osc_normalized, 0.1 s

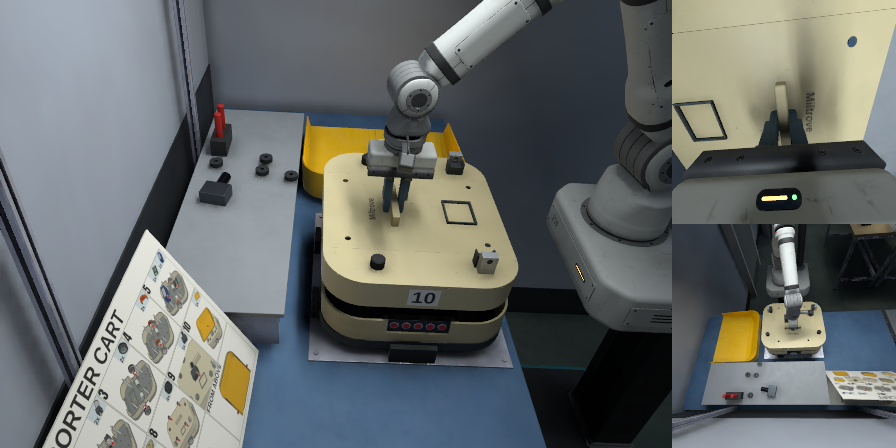R 536 73 185, 1 0 -100, 100 2 1, 14. Base. Camera 664 857 769, -3 -78 -63, -100 -1 6

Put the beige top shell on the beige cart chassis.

[0.000, 0.000, 0.000, 0.000, 0.000, 0.000, 1.00, 0.000, 0.000, 0.000]
